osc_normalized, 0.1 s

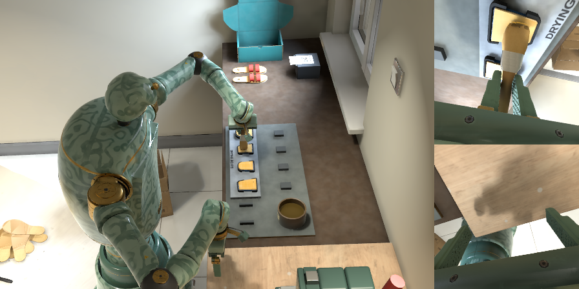R 393 -221 868, -1 -1 -100, 0 -100 1, 110. L 432 401 873, -4 47 -88, -100 -9 0, 17. Base. Camera 565 -1159 2171, -12 75 -66, 99 10 -7

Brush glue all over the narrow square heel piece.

[0.000, 0.000, 0.000, 0.000, 0.000, 0.000, -1.00, 0.068, 0.006, 0.000, 0.000, 0.000, 0.000, 1.00, 0.000, 0.000, 0.000]
